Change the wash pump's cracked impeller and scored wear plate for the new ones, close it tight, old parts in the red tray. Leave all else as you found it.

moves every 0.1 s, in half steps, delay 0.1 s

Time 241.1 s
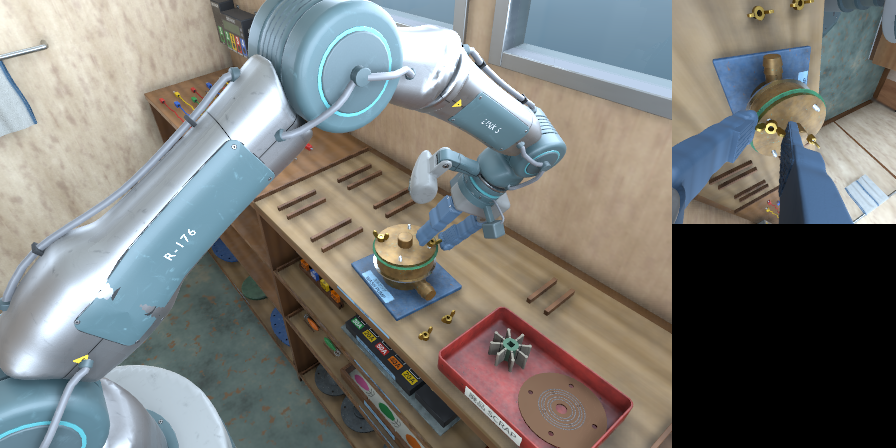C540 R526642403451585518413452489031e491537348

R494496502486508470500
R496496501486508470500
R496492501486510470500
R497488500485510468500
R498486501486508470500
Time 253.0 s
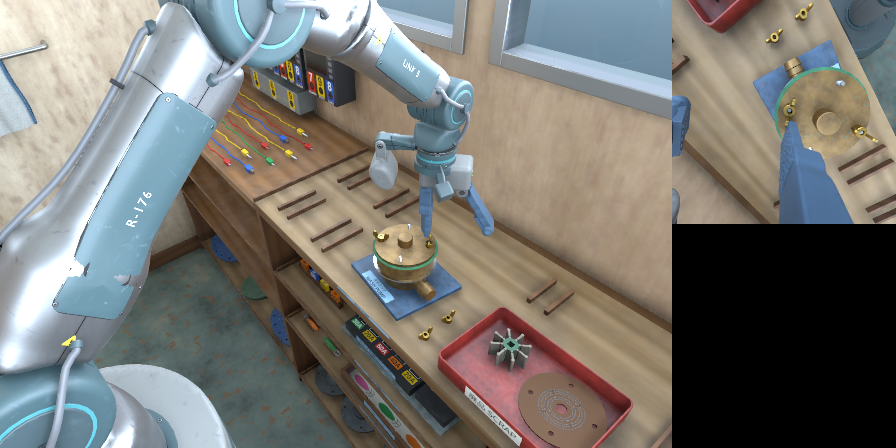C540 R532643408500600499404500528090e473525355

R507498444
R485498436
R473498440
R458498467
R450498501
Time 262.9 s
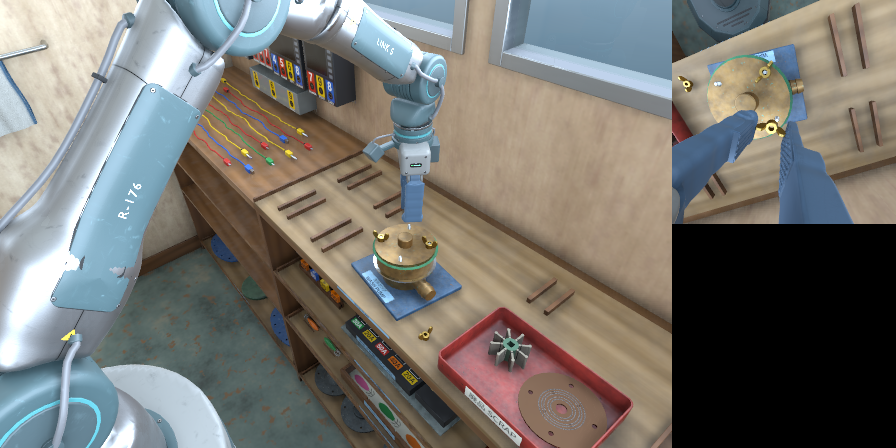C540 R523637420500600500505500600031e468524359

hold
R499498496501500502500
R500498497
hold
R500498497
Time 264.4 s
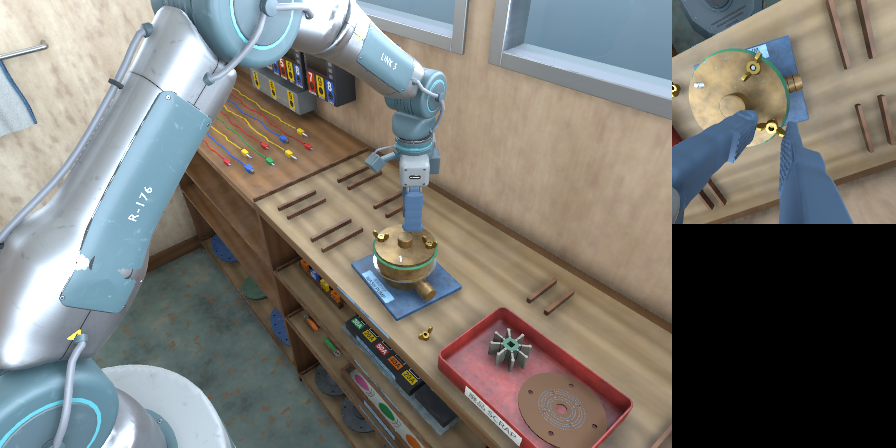C540 R524644420500600500509500600031e470527361

R500504497500516500500
R502504496500520500500
R502502496500522500500
R502502496500522500500
R502502496502514499500
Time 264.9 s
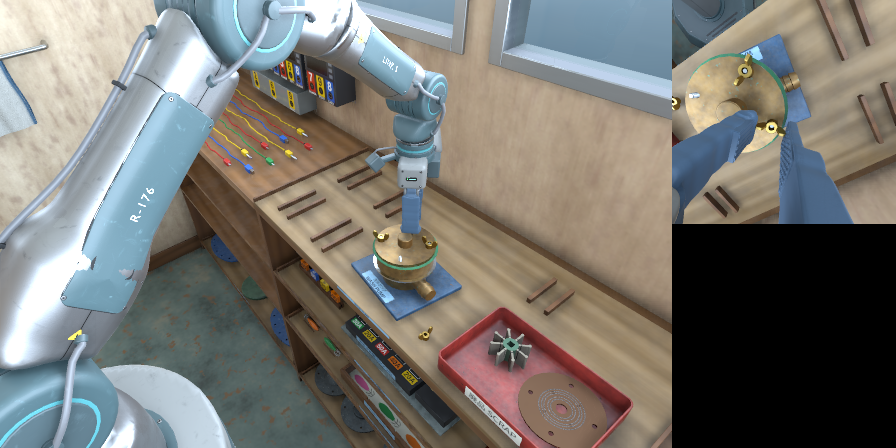C540 R524645420500600499523501597031e471528361

hold
hold
R500500497
R500498497500502500510
R500496497500502500506
hold
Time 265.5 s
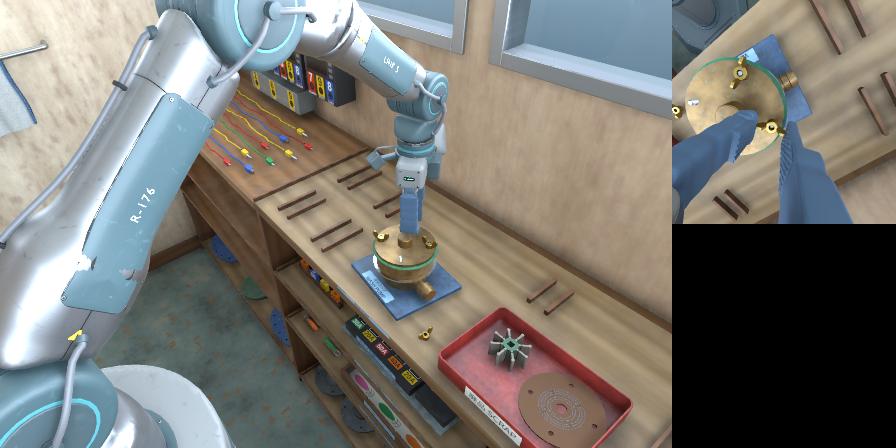C540 R525645420500600499530501595031e471528361

R499496498
hold
R499496498
R503494500
R519486495
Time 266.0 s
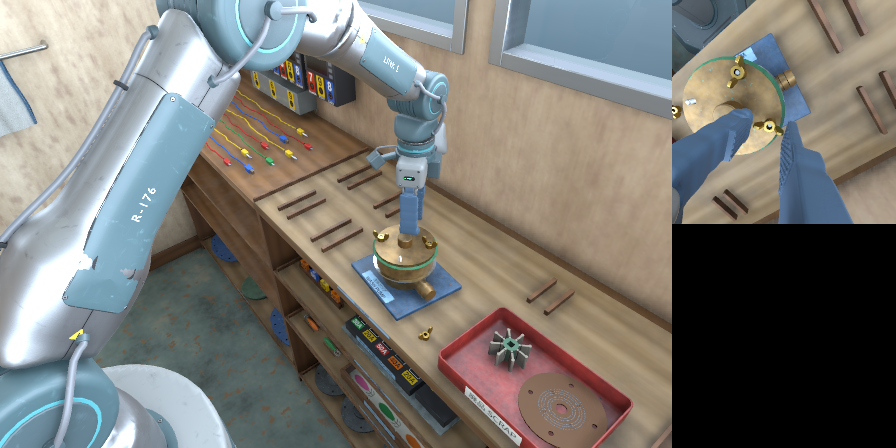C540 R525645420500600500530500595037e471528361

R534482486501500502540
R526488465501500502540
R506494447500500500540
R491496453500498497537
R486496473
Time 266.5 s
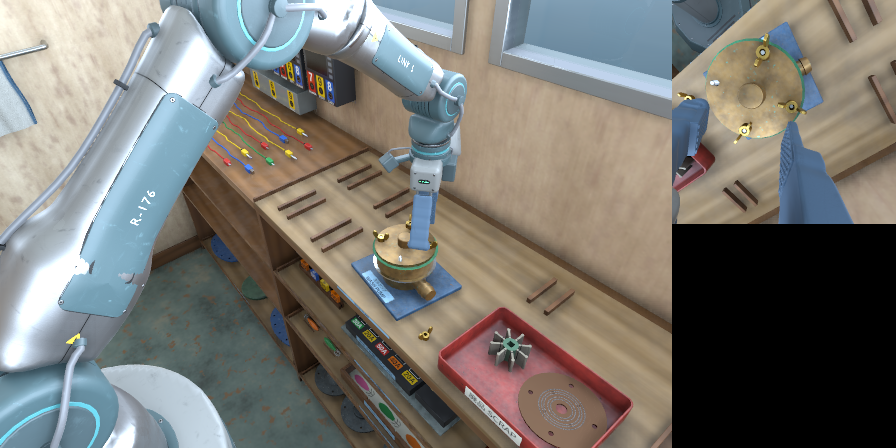C540 R529642412500600500530500595077e473526358

R489498489500500500500
hold
hold
hold
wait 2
R473498501
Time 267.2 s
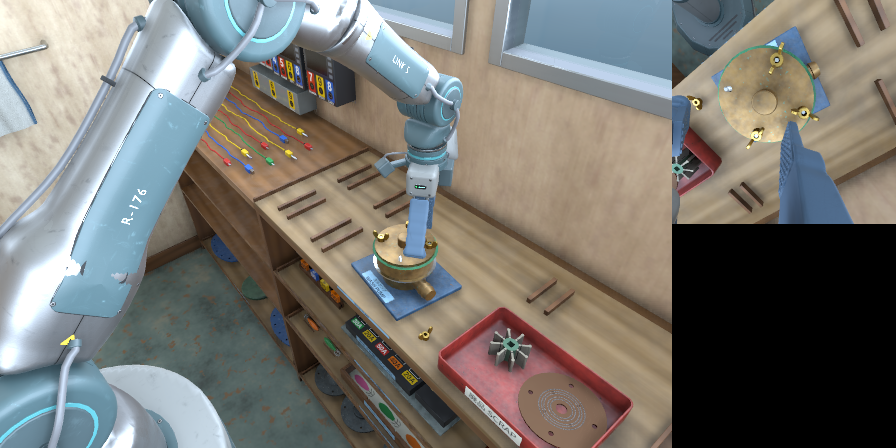C540 R528642410500600500529500596090e471524356

R448498505
R439496513
R443496522
R468498538
R502498547
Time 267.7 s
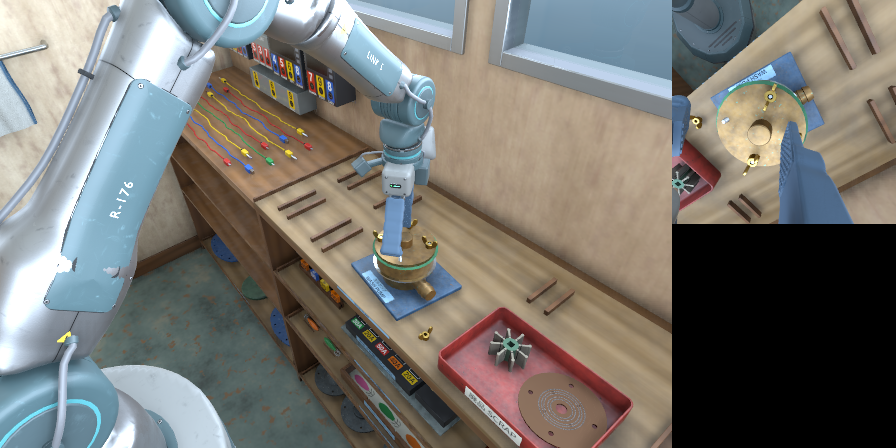C540 R517642413501600500529500596090e466521357

R534500527
R554498504
R562496482
R556496471
R525498457
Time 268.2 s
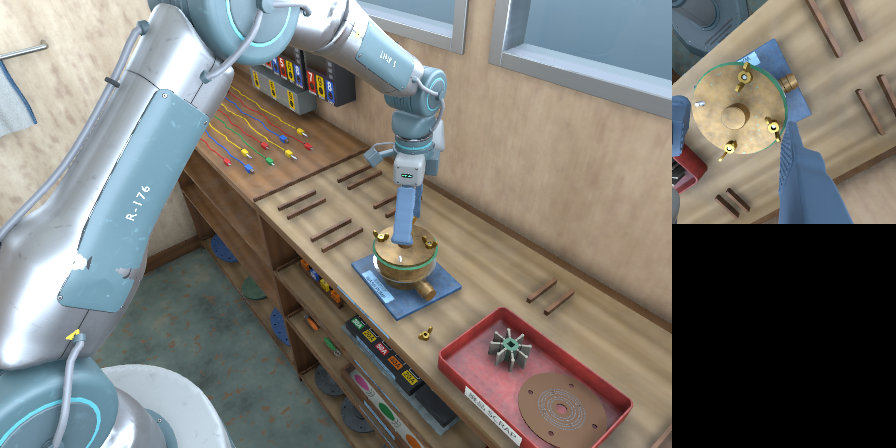C540 R525642419500600500529500596090e470527360

R493498449
R462498464
R444496491
R439498513
R443498525
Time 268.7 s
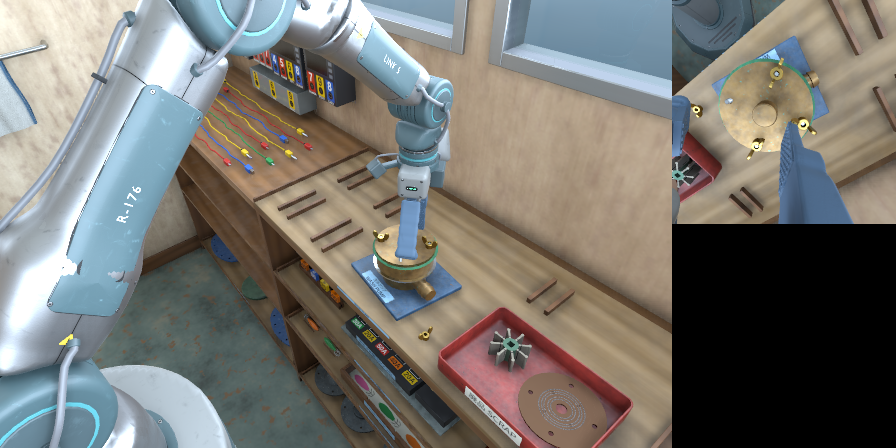C540 R523643411500600501530499596090e469522356

R468500538
R502498547
R535500528
R554498504
R562498482
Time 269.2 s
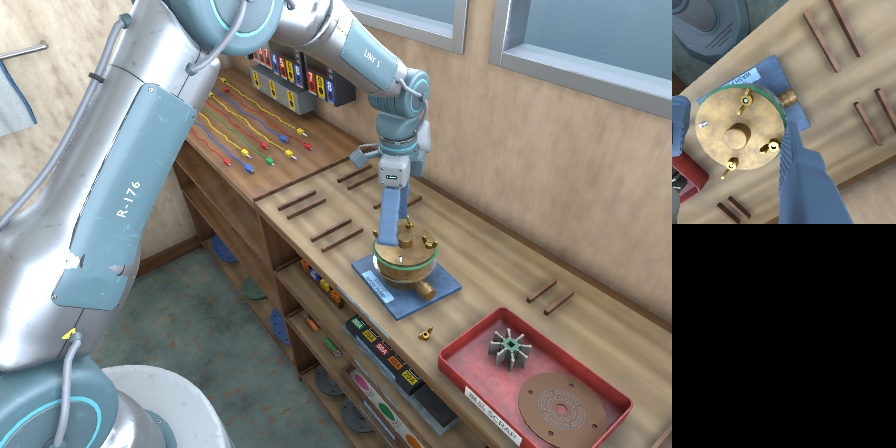C540 R519643420500600500529500596090e467525361

R556496471
R525498457
R493496449
R463496466
R444496491
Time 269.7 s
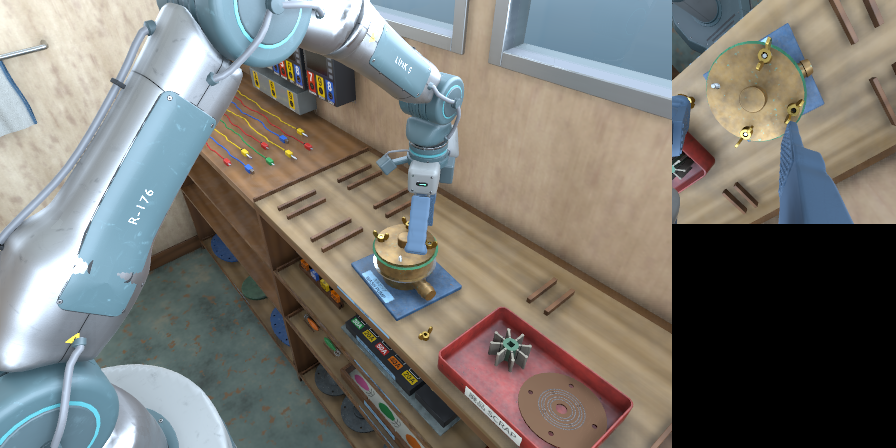C540 R528643412500600500529500596090e472525356

R437498514
R441498526
R467498539
R503498546
R535500528
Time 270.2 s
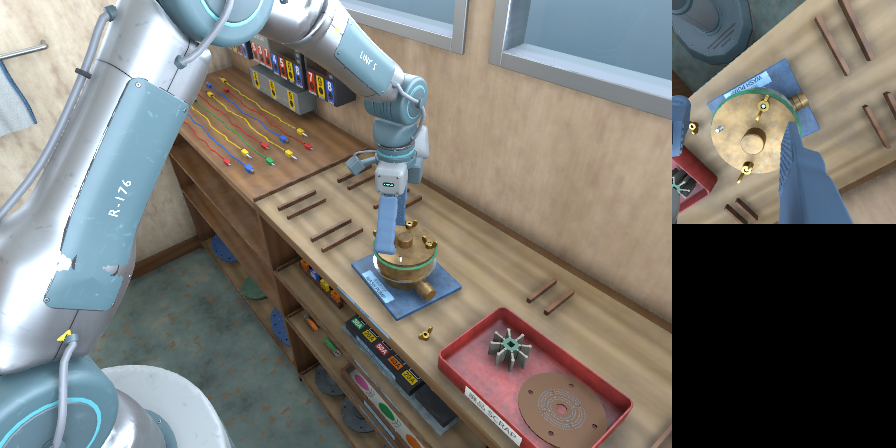C540 R515643416501600500529500596090e465521358

R554500504
R560498483
R556496471
R527498456
R495498448
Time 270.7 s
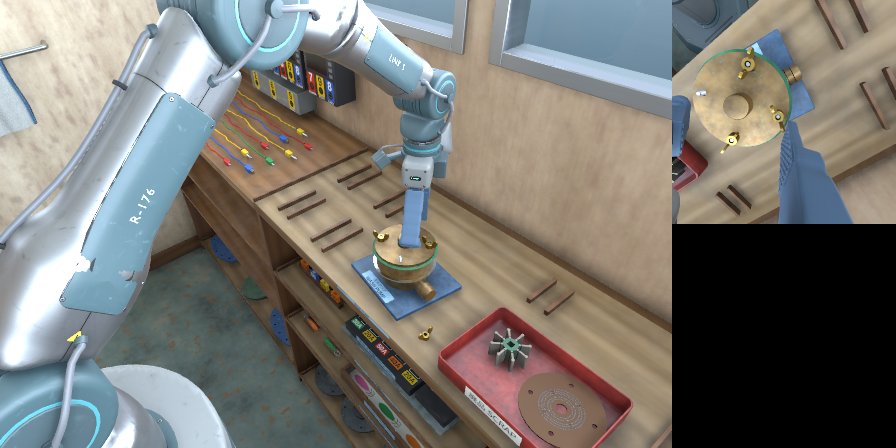C540 R528643417500600500529500596090e472527359

R463496466
R445496492
R437498514
R441498526
R467498539
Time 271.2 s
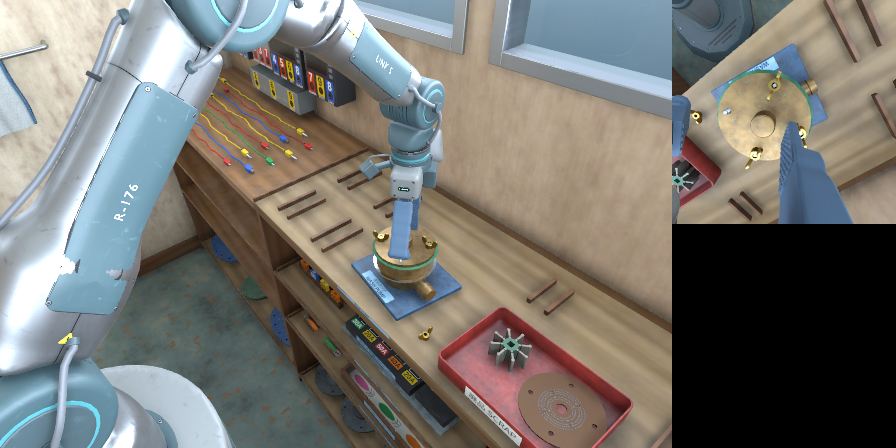C540 R520643412501600500529499596090e467521356

R502498547
R535500528
R554498504
R561498477
R557496463
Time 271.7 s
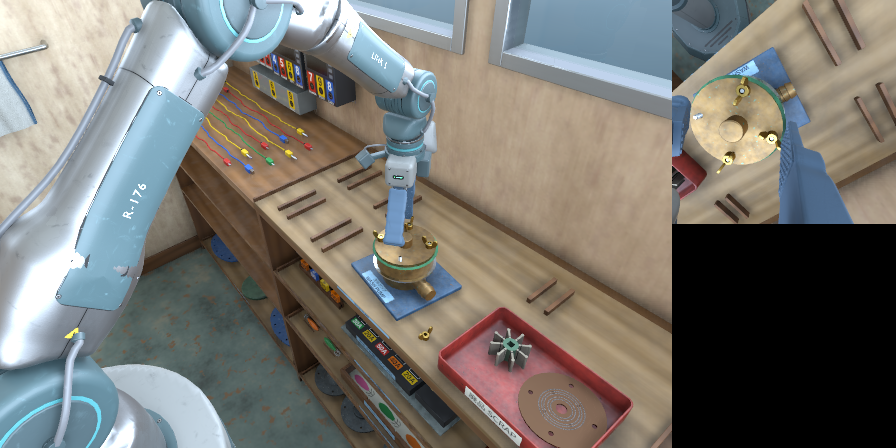C540 R522643420500600500529500596090e469526361

R530498464
R502498470
R482498474
R475498474
R476496483
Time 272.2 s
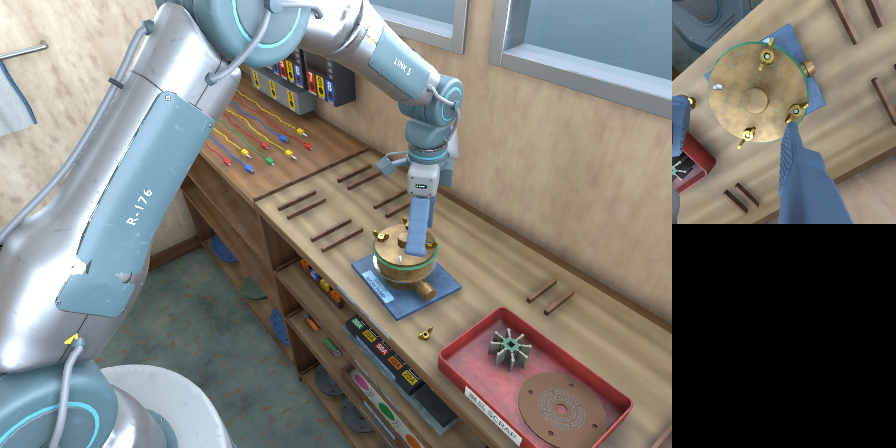C540 R528644412500600500529499596090e472525357

R481496495
R483498501
R482498504
R481498502
R480498503
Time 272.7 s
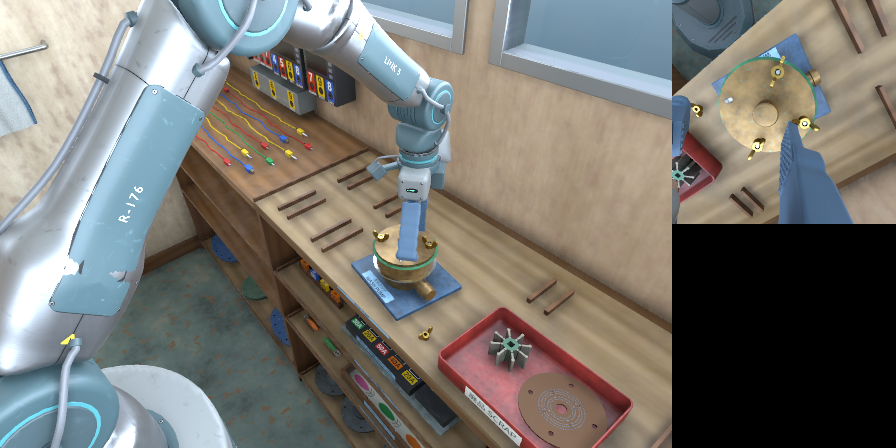C540 R524643410501600500530499595090e469522356

hold
hold
hold
R496498498
R506496495
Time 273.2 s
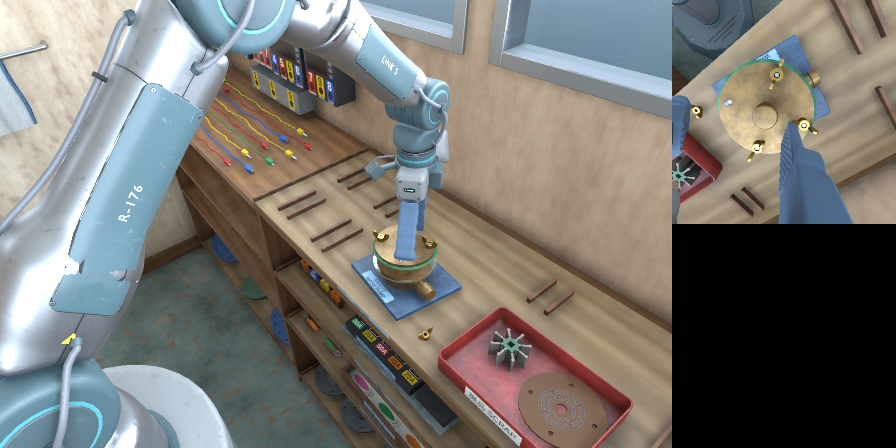C540 R524643410502600500530499595090e469522356

R506484495
R505470493500500503500
R503468475500508500500
R502476448500516500500
R504484421500524500500
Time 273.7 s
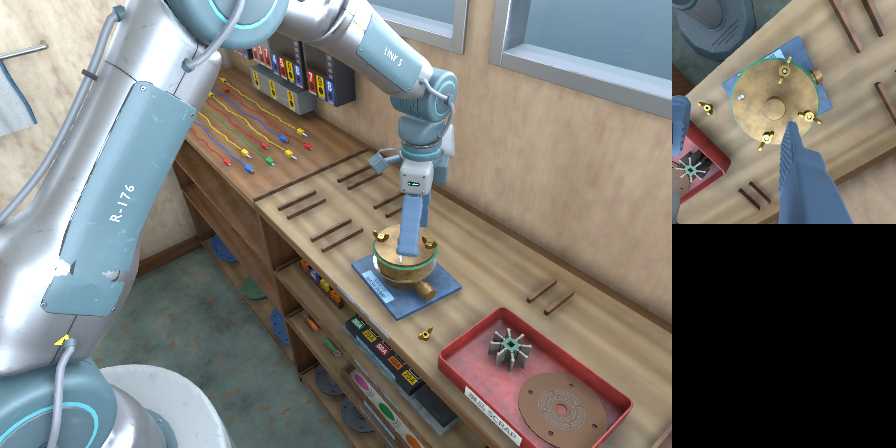C540 R525638405501600500535500594090e468518351

R504492402500530500500
R504498395500532500500
R505504397500534500460
R504526408498538501460
R505552425498540501460
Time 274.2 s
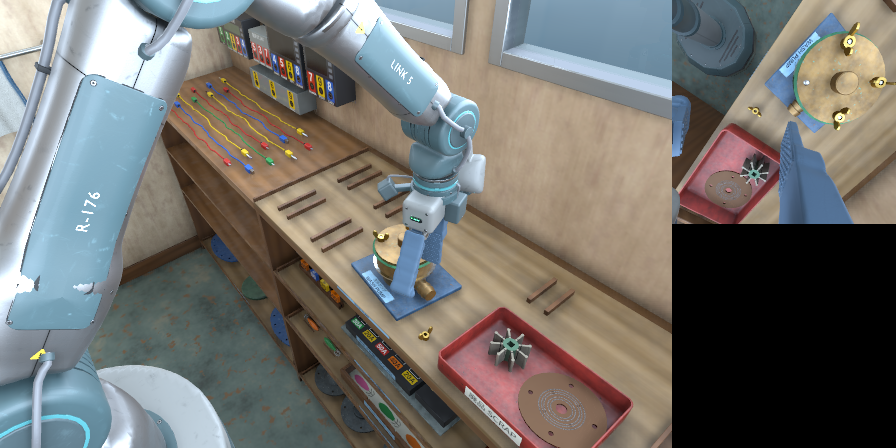C540 R526638381500600501559499581090e468512340

R506576452497536500460
R504586476499532498472
R501578489499526498500
R501556494500518500500
R499528496500510500500
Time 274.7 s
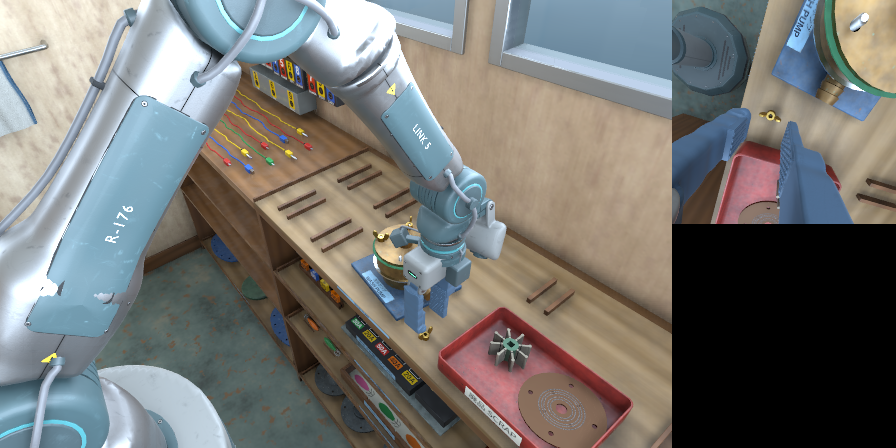C540 R528659372500600500580500560039e477518340

hold
hold
hold
R497514500500498500500
R497530500500496500500
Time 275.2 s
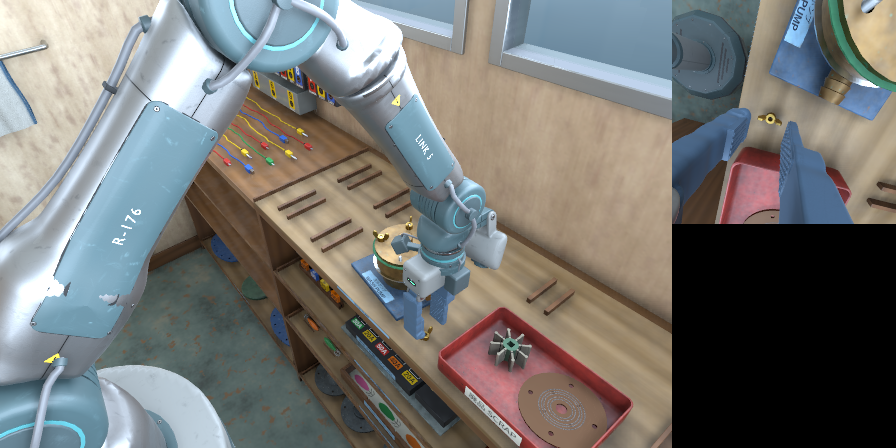C540 R528661372500600500582500558039e479520341

R497534500500496500500
R499526498
R496516495
R495508497
R496502498
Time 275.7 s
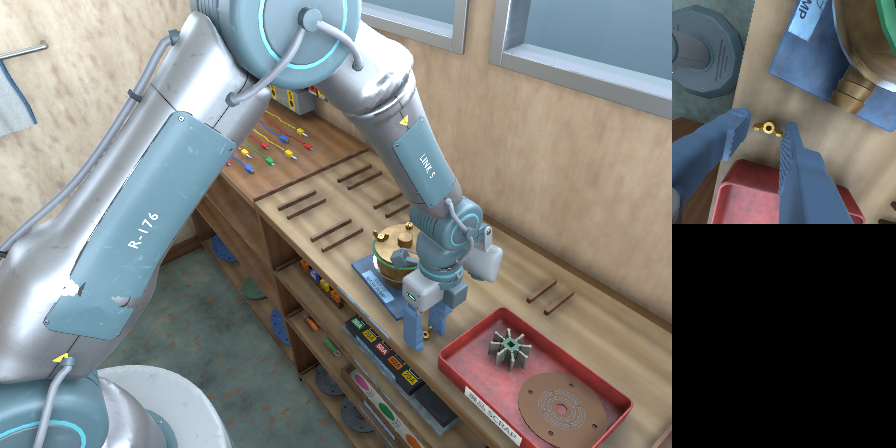C540 R527669371500600500581500559039e482525343

hold
hold
R499496498499500498487
hold
hold
R497498500
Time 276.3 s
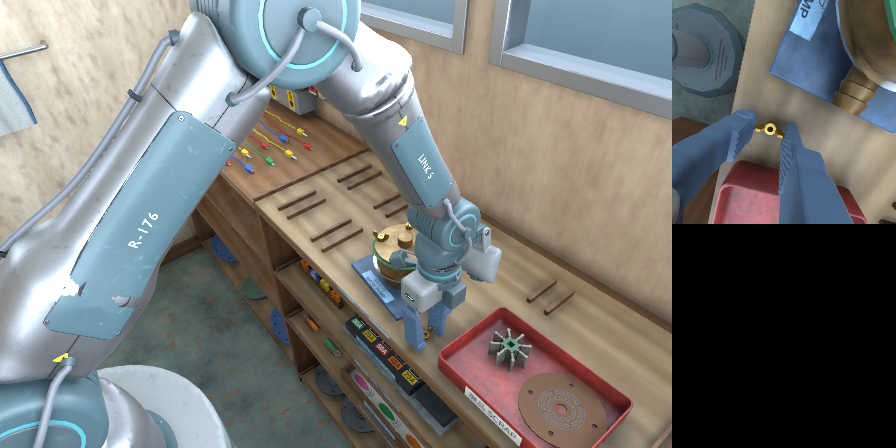C540 R527669371500600500581500559031e482525344

R497496500
R497486500500500500494
R499472498
R499466498
R499470498
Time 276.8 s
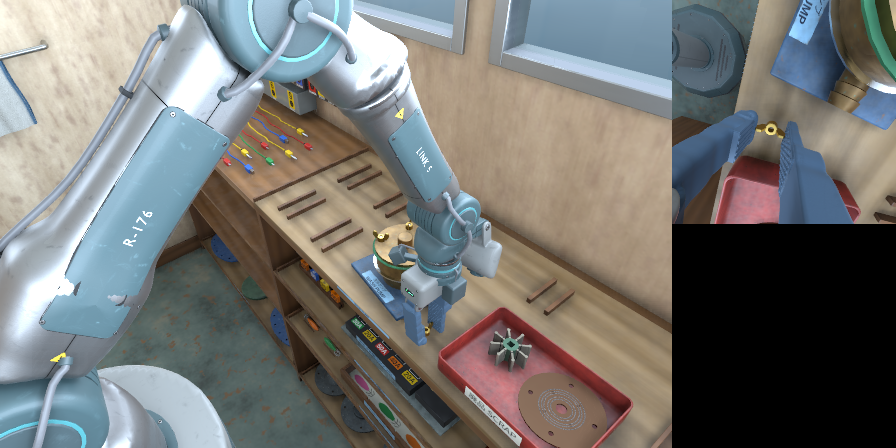C540 R527665371501600500581500559031e481523343

R499482498
R499492498
hold
hold
R497470502500486500500
R495440504500474500500
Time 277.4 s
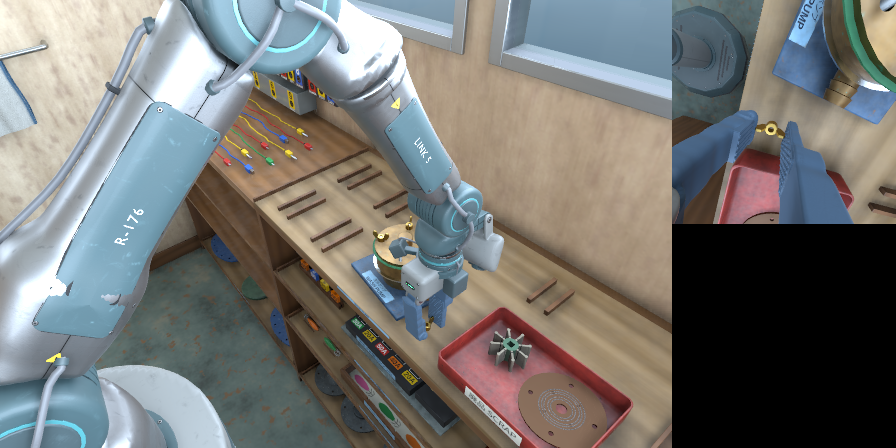C540 R527662371500600500581500559031e479521342

R494420505500468500500
R494418505501464502500
R494422512501462502500
R490432520500462500500
R486448534500464500500
